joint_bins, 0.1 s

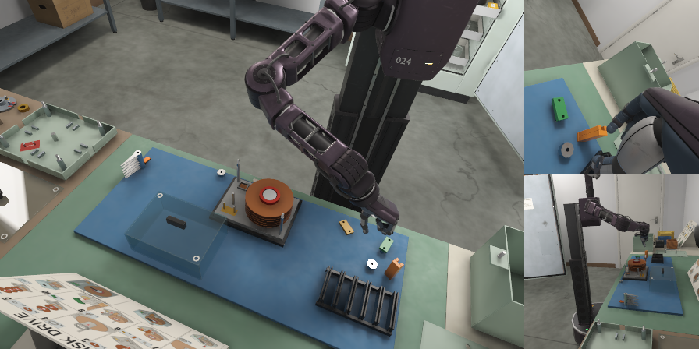R joints 61 44 -82 96 92 -45 -55, 481 -65 150, 20 5 -98, -4 100 5, 18, tips 12 18 104, 13 61 106, 6 36 62, -9 34 55, -18 33 50. Torso joints 826. Base. Camera 937 -305 799, -67 -5 -74, -13 99 5

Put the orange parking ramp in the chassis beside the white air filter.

130 117 129 114 139 117 99 57 128 128 128 128 128 128 128 128 128 128 128 128 128 128 128 128 128 128 128
